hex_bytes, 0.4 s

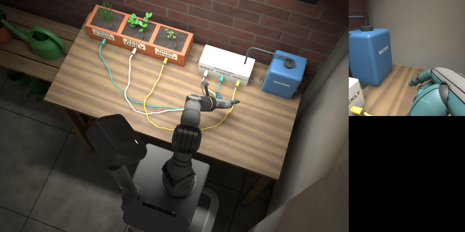R 213 1590 731, 29 71 64, 91 0 -41, 60, tips 13 -10 103, 13 89 104, 5 37 62. Base. Camera 2570, -1 93 38, 100 1 0

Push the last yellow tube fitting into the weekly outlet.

7F27FF7E47F78078073EE800800800800800800800800800800800800
